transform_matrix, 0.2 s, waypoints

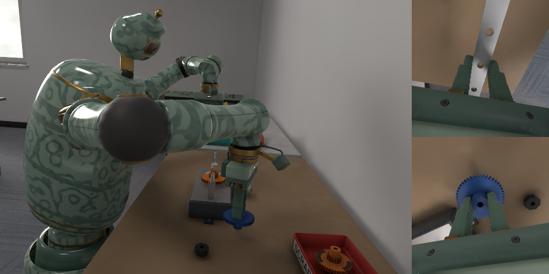R 491 -284 71, 0 0 -100, -35 -94 0, 22. L 421 211 170, -1 0 -100, -100 9 1, 24. Base. Camera 392 -892 383, 2 97 -23, 100 -1 5
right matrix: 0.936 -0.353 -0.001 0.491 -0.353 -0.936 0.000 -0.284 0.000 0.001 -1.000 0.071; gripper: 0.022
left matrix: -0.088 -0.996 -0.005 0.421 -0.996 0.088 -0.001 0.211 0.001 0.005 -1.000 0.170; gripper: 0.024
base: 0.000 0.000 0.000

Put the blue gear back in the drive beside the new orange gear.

right matrix: 0.936 -0.352 -0.001 0.481 -0.352 -0.936 0.000 -0.252 -0.001 0.000 -1.000 0.152; gripper: 0.000
left matrix: -0.088 -0.996 -0.002 0.421 -0.996 0.088 0.007 0.211 -0.007 0.002 -1.000 0.171; gripper: 0.001
